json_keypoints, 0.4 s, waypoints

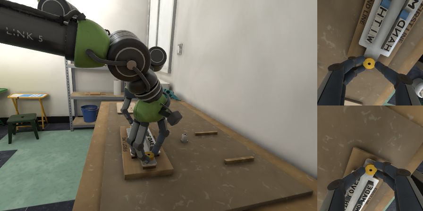R 465 -138 864, 0 0 -100, -87 -48 0, 19, tips 0 -19 145, 12 17 146, -12 18 146. L 463 91 863, 0 0 -100, -95 -31 0, 20, tips 0 19 145, 12 -20 146, -12 -17 146. Base. Camera 379 -472 1080, 28 92 -27, 96 -27 7
{"right": {"points": [465.4, -137.6, 983.8, 482.4, -128.0, 863.8, 448.1, -147.0, 863.8], "thumb": [0.0, -19.1, 145.4], "index": [11.5, 17.0, 146.3], "middle": [-11.5, 17.6, 146.5]}, "left": {"points": [463.4, 90.9, 983.3, 444.1, 84.9, 863.3, 482.1, 97.5, 863.3], "thumb": [0.0, 18.7, 145.1], "index": [11.5, -19.7, 146.4], "middle": [-11.5, -17.2, 146.2]}, "base": [0.0, 0.0, 0.000]}

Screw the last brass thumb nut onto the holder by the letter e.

{"right": {"points": [464.9, -136.4, 987.9, 474.3, -115.3, 867.9, 454.5, -157.2, 867.9], "thumb": [0.0, -22.2, 145.4], "index": [11.5, 20.1, 146.3], "middle": [-11.5, 21.1, 146.4]}, "left": {"points": [463.7, 88.6, 987.3, 450.4, 70.7, 867.2, 477.8, 108.3, 867.5], "thumb": [0.0, 21.7, 145.1], "index": [11.5, -22.6, 146.4], "middle": [-11.5, -20.3, 146.2]}}
